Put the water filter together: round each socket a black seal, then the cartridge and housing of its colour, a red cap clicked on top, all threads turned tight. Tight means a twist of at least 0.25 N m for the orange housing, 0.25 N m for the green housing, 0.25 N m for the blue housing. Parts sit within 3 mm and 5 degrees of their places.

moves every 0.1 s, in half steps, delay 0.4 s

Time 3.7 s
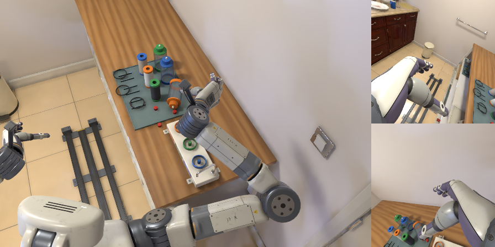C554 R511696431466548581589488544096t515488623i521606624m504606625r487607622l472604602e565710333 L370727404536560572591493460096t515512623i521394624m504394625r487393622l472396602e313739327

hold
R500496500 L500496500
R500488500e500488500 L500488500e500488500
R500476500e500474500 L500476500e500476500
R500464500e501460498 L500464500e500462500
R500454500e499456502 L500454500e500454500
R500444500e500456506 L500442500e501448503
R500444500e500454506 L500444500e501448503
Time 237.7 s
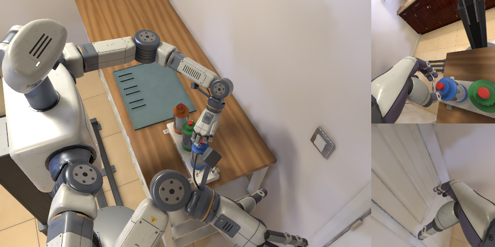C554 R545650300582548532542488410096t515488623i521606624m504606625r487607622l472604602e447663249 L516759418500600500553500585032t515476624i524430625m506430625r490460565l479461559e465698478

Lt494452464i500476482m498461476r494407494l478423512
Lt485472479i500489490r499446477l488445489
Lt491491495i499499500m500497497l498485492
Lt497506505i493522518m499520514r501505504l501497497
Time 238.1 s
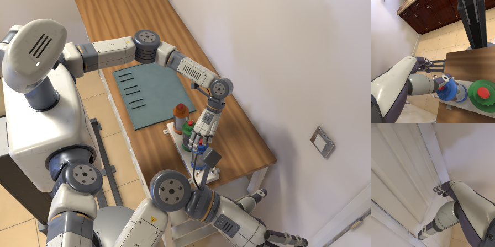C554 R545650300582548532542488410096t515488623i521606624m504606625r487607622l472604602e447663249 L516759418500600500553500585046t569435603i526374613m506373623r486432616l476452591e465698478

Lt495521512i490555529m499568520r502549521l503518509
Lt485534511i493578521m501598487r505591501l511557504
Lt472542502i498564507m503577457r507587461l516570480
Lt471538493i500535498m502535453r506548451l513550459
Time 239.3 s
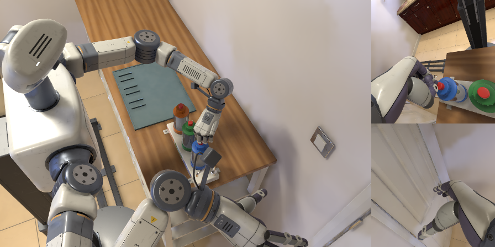C554 R545650300582548532542488410096t515488623i521606624m504606625r487607622l472604602e447663249 L516759418500600500553500585000t523454582i517448626m506456575r490460568l478461561e465698479

L499498504495460503500i499500500
L499498502495460503500i500499500
L499498502495460503500e474498534
L499498502493460502500
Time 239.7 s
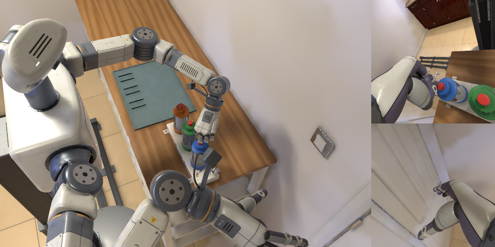C554 R545650300582548532542488410096t515488623i521606624m504606625r487607622l472604602e447663249 L516759418500600498536502593000t521456580i517452625m506456575r490460566l478461560e461698484

L499498504494460500500
L499498502496460501500i500498501
L499498502496460501500e476488528
L499498502496460501500
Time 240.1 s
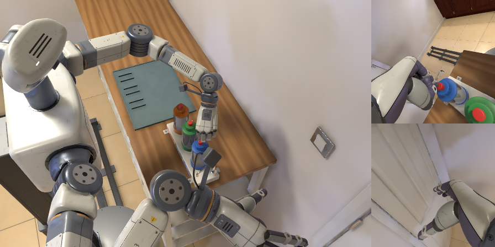C554 R545650300582548532542488410096t515488623i521606624m504606625r487607622l472604602e447663249 L516758419499600494506507600000t521456580i518454624m506456575r490460566l478461560e456698491

L499500504496460501500
L497498501494460500500
L497498501494460500500
L497498501494460498500e486466518
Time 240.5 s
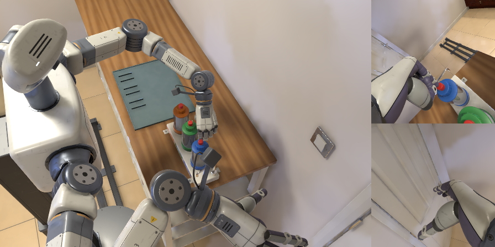C554 R545650300582548532542488410096t515488623i521606624m504606625r487607622l472604602e447663249 L516758419501600491482509598000t521456580i518453624m506456575r490460566l478461560e450696497

L499498502496460499500
L499498502496460499500
L497498501494460498500
L496500501495460496500
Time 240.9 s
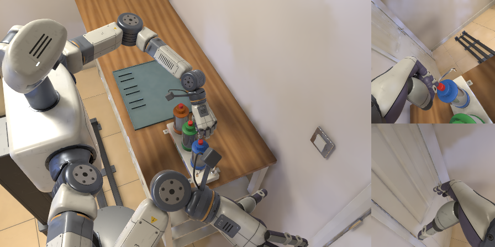C554 R545650300582548532542488410096t515488623i521606624m504606625r487607622l472604602e447663249 L516758419503599487456513589000t521456580i518452625m506456575r490460566l478461560e446693501

L496500501494460498500
L497498501494460498500
L499498502495458496500
L499498502497458497500
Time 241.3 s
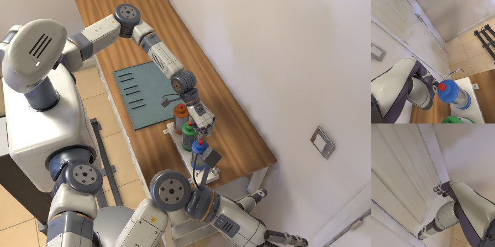C554 R545650300582548532542488410096t515488623i521606624m504606625r487607622l472604602e447663249 L516757419508599486434516574000t521456580i518452625m506456575r490460566l478461560e445686503

L500498500497458497500
L502498501495462496500
L500498500495468496500
L500498500497478497500
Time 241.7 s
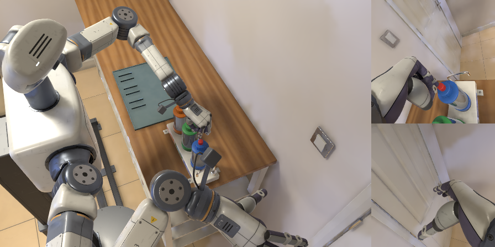C554 R545650300582548532542488410096t515488623i521606624m504606625r487607622l472604602e447663249 L515757420515598486415520550000t521456580i518452625m506456575r490460566l478461560e440697505

hold
L500500500500496500500
hold
hold
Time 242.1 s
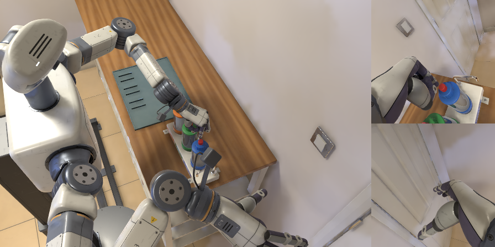C554 R545650300582548532542488410096t515488623i521606624m504606625r487607622l472604602e447663249 L515756420519597487407522531000t521456580i518452625m506456575r490460566l478461560e439705504

L500518500
L500534500e499512496
L498548499
L500548500
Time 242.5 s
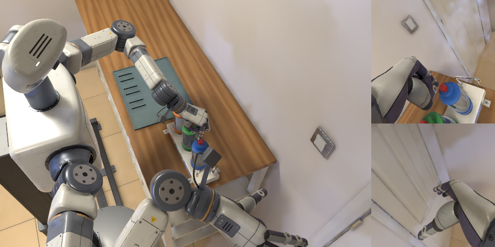C554 R545650300582548532542488410096t515488623i521606624m504606625r487607622l472604602e447663249 L515756420520597487407523527000t521456580i518452625m506456575r490460566l478461560e439706503

L500552500
L497566503i499499500
L495568503i499497501
hold
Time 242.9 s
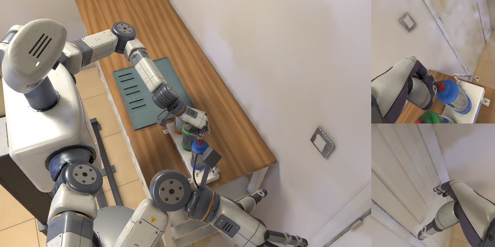C554 R545650300582548532542488410096t515488623i521606624m504606625r487607622l472604602e447663249 L516762419521597487407524528000t521456580i518453624m506456575r490460566l478461560e438709502

Li500499501
Li499498501
hold
L499554502
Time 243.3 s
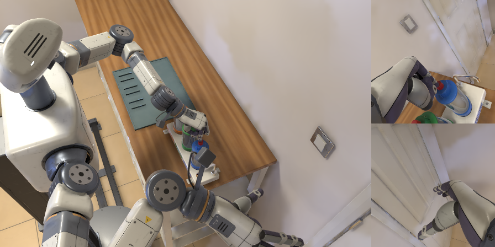C554 R543649300582548532542488410096t515488623i521606624m504606625r487607622l472604602e447663249 L515762419524596486408527528000t521456580i517453624m506456575r490460566l478461560e437711502

L499532502i499496501
L501504503505500510500
L501472504e513462506
L495456522
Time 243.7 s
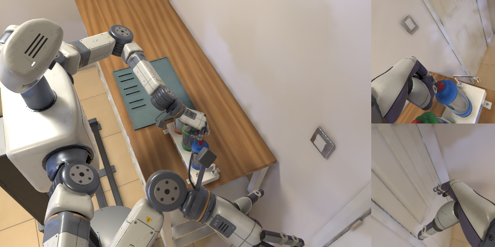C554 R543649300582548532542488410096t515488623i521606624m504606625r487607622l472604602e447663249 L515762419524596485408528528000t521456580i517453624m506456575r490460566l478461560e437711502

L479458552i500498501
L462482578i500499500
L457496591
L463504587
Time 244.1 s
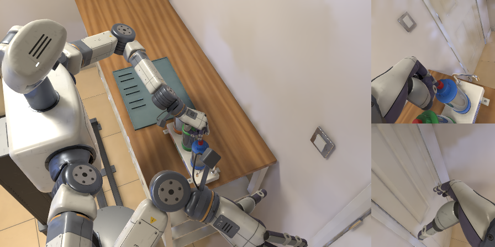C554 R546650300581548532542489410096t515488623i521606624m504606625r487607622l472604602e447664249 L516758421520597487407523528000t521456580i517453624m506456575r490460566l478461560e438705504

L475506570
L485506546i500498501
L491502520
hold
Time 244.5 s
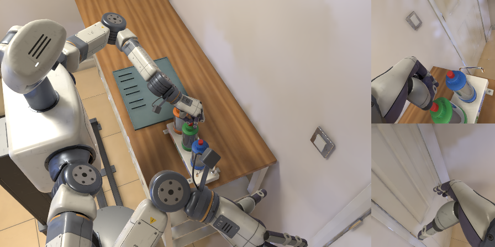C554 R544649300582548532542488410096t515488623i521606624m504606625r487607622l472604602e447664249 L508756435520597488407523528000t521456580i518454624m506456575r490460566l478461560e423700513

hold
hold
L502502501
hold
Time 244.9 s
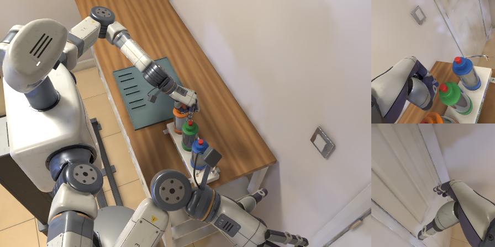C554 R545650300582548532542488410096t515488623i521606624m504606625r487607622l472604602e447663249 L506756443520597487407523528000t521456580i518453624m506456575r490460566l478461560e417699515

L502502501
hold
hold
hold
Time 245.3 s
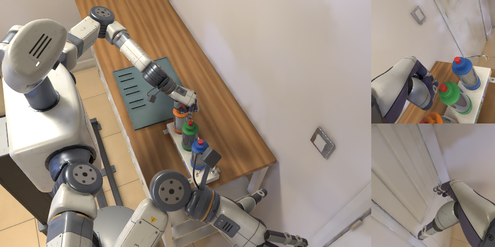C554 R545650300582548532542488410096t515488623i521606624m504606625r487607622l472604602e447663249 L506756443520597488407523528000t521456580i518452625m506456575r490460566l478461560e418699515

L500518500e503502499
L498534499
L498548499
L500550500
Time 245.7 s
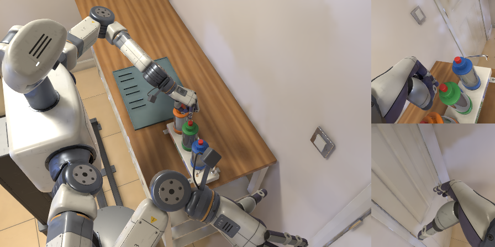C554 R545650300582548532542488410096t515488623i521606624m504606625r487607622l472604602e447663249 L506756443520597488407522528000t521456580i518452625m506456575r490460566l478461560e418699515

L500552500i499499500
L497566501
L496568501
hold
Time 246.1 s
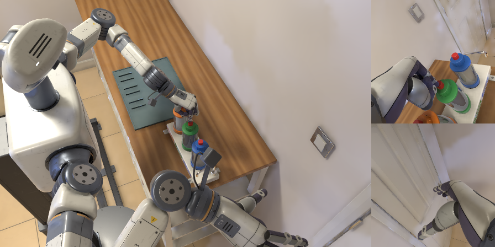C554 R544649300582548532542488410096t515488623i521606624m504606625r487607622l472604602e447663249 L506762443522597487407525528000t521456580i518454624m506456575r490460566l478461560e418701515

L497568501
L511506504499500502500i499496501
hold
Li499495502
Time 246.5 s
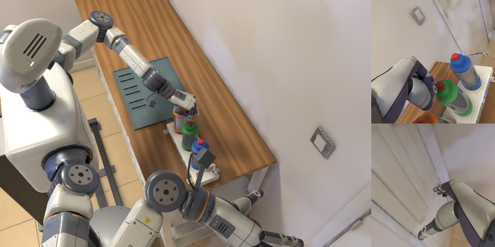C554 R543649300582548532542488410096t515488623i521606624m504606625r487607622l472604602e446663249 L506762443524596487408527528000t521456580i518455623m506456575r490460566l478461560e417703514

R504500501 Li499495502
R498500499 Li499495502
Li499493502
L502504501i498492502
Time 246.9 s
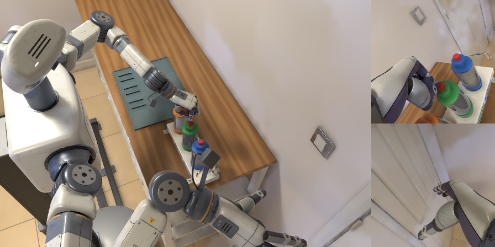C554 R545650300582548532542488410096t515488623i521606624m504606625r487607622l472604602e447664249 L508762443524596486408527528000t521457580i518457623m506456575r490460566l478461560e417703515

hold
L504500501
L496492501
L485480499i498492502
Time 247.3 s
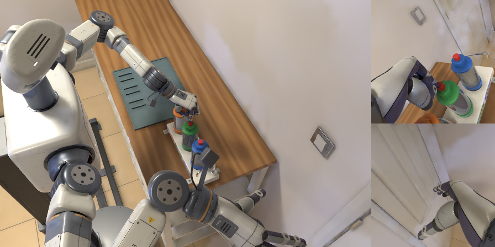C554 R545650300582548532542488410096t515488623i521606624m504606625r487607622l472604602e447663249 L507762443524596486408527528000t521456580i518454624m506456575r490460566l478461560e417703515

L484486499i499495502
L490508499i500499500
L496532499i500502499
L500540500
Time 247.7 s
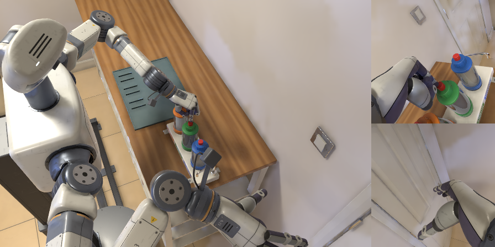C554 R545650300582548532542488410096t515488623i521606624m504606625r487607622l472604602e447663249 L506760443523596486408526528000t521456580i517451625m506456575r490460566l478461560e416702515

L499548502i500501500
L497562501i500501500
L497568503e503526491
Le505522491
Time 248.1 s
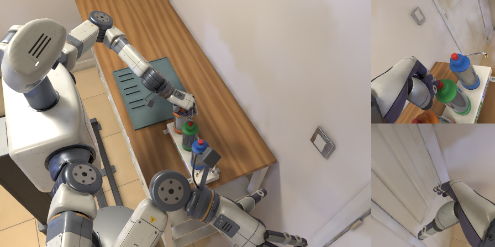C554 R544650300582548532542488410096t515488623i521606624m504606625r487607622l472604602e447663249 L505762443526596486409529529000t521456580i517452624m506456575r490460566l478461560e415704515

L499568502
hold
Li500499500
L499562502
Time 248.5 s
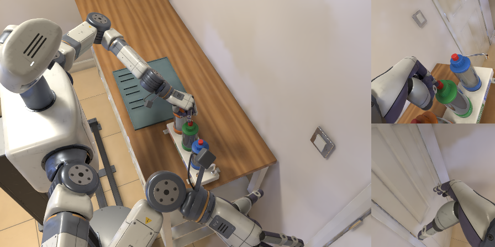C554 R543649300582548532542488410096t515488623i521606624m504606625r487607622l472604602e446663249 L505762443528595485409531529000t521456580i517452624m506456575r490460566l478461560e414705515

L497542501
L499516502i500501500
L501486503i500502500
L498462512i501504499
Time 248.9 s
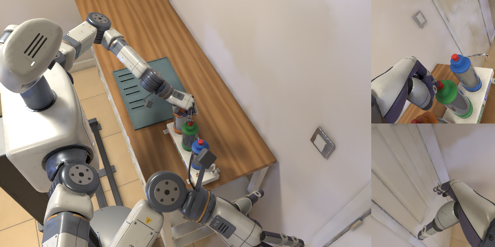C554 R543649300582548532542488410096t515488623i521606624m504606625r487607622l472604602e446663249 L505762443528595485409531529000t521456580i517452624m506456575r490460566l478461560e414705515

L487454540503500503500i500501500e473450518
L469472568503500503500e451444522
L463492587503498505500
L464502589
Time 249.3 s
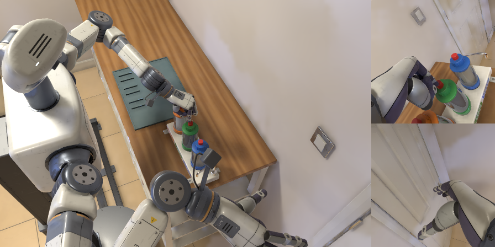C554 R546650300581548532542489410096t515488623i521606624m504606625r487607622l472604602e447663249 L505758444523596486408527528000t521456580i518454624m506456575r490460566l478461560e414702516

L474504578501498504500
L483504560501500504500
L489502532
hold
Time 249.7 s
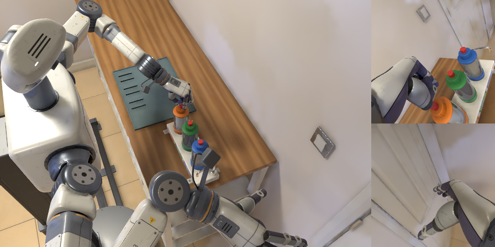C554 R544649300582548532542488410096t515488623i521606624m504606625r487607622l472604602e447663249 L499756458521597488407524528000t521456580i517453624m506456575r490460566l478461560e403692520

hold
hold
L502504501
L503518499
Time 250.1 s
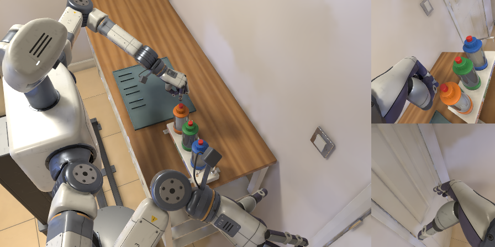C554 R545650300582548532542488410096t515488623i521606624m504606625r487607622l472604602e447663249 L496756466520597488407522528000t521456580i517453624m506456575r490460566l478461560e397689520

L501534498
L499546497
L499550497
L500552500
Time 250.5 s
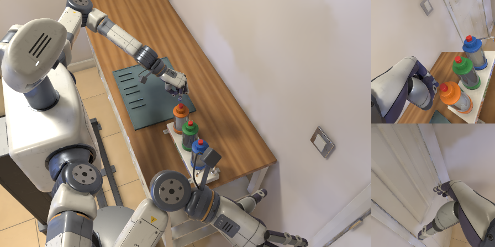C554 R545650300582548532542488410096t515488623i521606624m504606625r487607622l472604602e447663249 L496758466520597488407522528000t521456580i517453624m506456575r490460566l478461560e398689520

L496564501i500498501
L494568500i500498501
L496568501i500497501
L511506506499500502500
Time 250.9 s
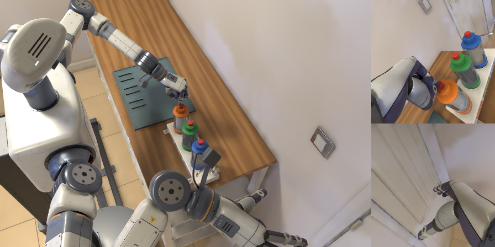C554 R544649300582548532542488410096t515488623i521606624m504606625r487607622l472604602e447663249 L497762466523597488407525528000t521456580i518456623m506456575r490460566l478461560e399693520

hold
Li499497501
L503508499i499497501
Li498492503
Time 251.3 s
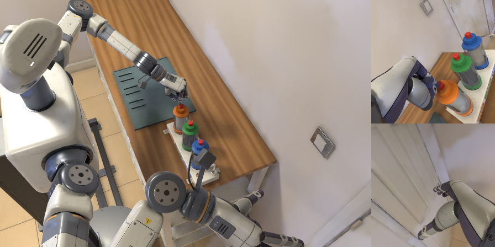C554 R543650300582548532542488410096t515488623i521606624m504606625r487607622l472604602e446663249 L496762466523596487408526528000t521456580i518455624m506456575r490460566l478461560e398693520

L500506500
L502506501
L504504501i499494502
L501502503i499494502
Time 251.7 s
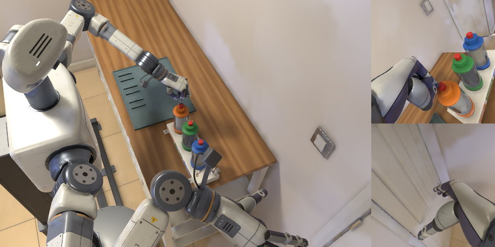C554 R544650300582548532542488410096t515488623i521606624m504606625r487607622l472604602e447663249 L498762466524596487408527528000t521456580i518455624m506456575r490460566l478461560e398693520

L499500502
L496496501i499495502
L485482495
L477480492i500499500
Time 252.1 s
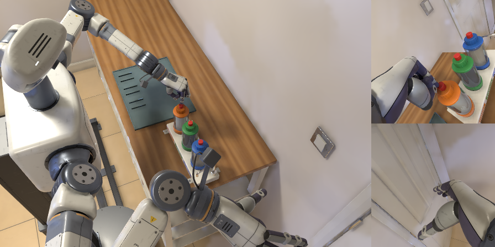C554 R545650300582548532542488410096t515488623i521606624m504606625r487607622l472604602e447663249 L498762466523596487408526528000t521456580i517453624m506456575r490460566l478461560e398693520

L481498494i500502499
L491522497
L498538499
L502544501i500498501
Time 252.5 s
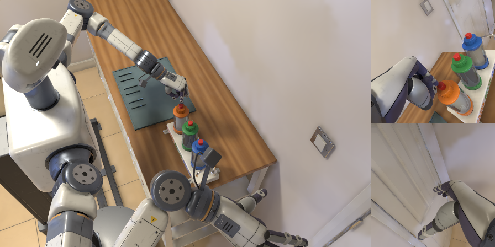C554 R545650300582548532542488410096t515488623i521606624m504606625r487607622l472604602e447663249 L495759466523596487408526528000t521456580i517450625m506456575r490460566l478461560e395692520

L497554501i500498501
L497564501
L497566501
L499568502i499497501
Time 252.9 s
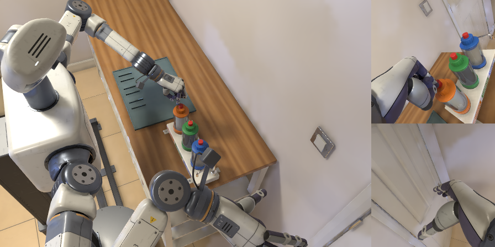C554 R544650300582548532542489410096t515488623i521606624m504606625r487607622l472604602e447663249 L495762465525596487408528528000t521456580i518456623m506456575r490460566l478461560e395694520

L511506504499500502500
L511506506
Li499496501
Li499496501
